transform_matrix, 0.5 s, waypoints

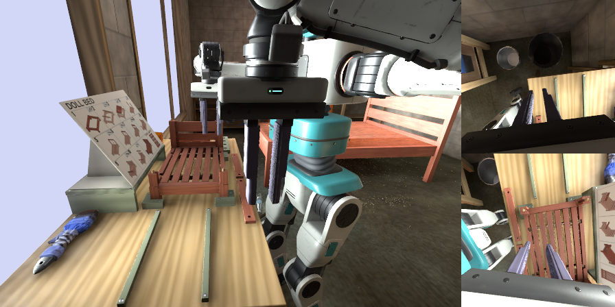R 366 -105 224, 0 1 -100, 83 -55 0, 42. L 419 379 254, 0 0 -100, 97 -25 0, 24. Base. Camera 561 625 425, -32 -88 -36, -94 34 1
right matrix: 0.552 0.834 0.004 0.366 0.834 -0.552 0.006 -0.105 0.007 0.000 -1.000 0.224; gripper: 0.042
left matrix: 0.255 0.967 -0.001 0.419 0.967 -0.255 -0.003 0.379 -0.004 -0.001 -1.000 0.254; gripper: 0.024
base: 0.000 0.000 0.000

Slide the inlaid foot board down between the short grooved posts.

right matrix: 0.889 0.459 -0.004 0.373 0.459 -0.889 -0.004 -0.300 -0.005 0.001 -1.000 0.254
left matrix: 0.255 0.967 -0.001 0.419 0.967 -0.255 -0.002 0.379 -0.002 -0.001 -1.000 0.254
